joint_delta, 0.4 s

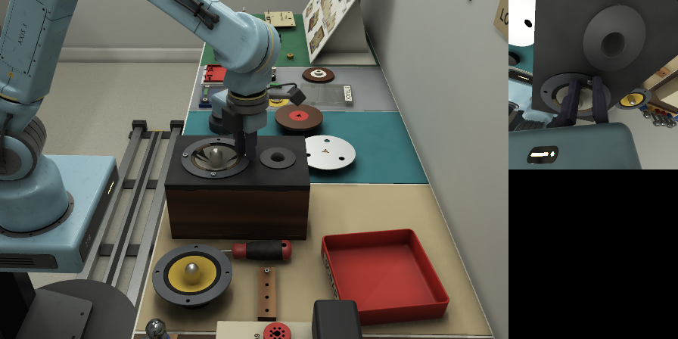R joints -9 22 -26 99 -10 72 99, 531 -84 143, 0 -1 -100, 66 -75 1, 20. Torso joints 381. Base. Camera 570 -805 641, -3 80 -60, 100 4 -1

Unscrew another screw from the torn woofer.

R499499500503501498501487 B500500500
